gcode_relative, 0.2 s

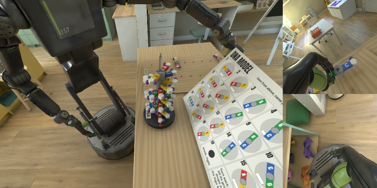R 121 -143 545, 10 87 -48, 43 -47 -77, 96, tips 15 -12 123, 21 106 124, 4 106 125, -13 107 122, -28 104 102. L 584 591 861, 6 -6 -100, -73 -68 -1, 11, tips 15 -34 124, 23 -60 125, 6 -60 124, -10 -40 60, -21 -39 55. Base. Camera 713 -194 1307, -54 45 -71, 69 71 -8

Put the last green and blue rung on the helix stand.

T2 G91 G1 X-13.0 Y-28.0 Z29.8 A0.0 B0.0 C0.0 S0.0
T2 M100 (thumb) 0.7 -1.3 0.1
T2 M100 (ring) 0.1 -0.9 -1.6
T2 M100 (little) -0.4 0.0 -1.4
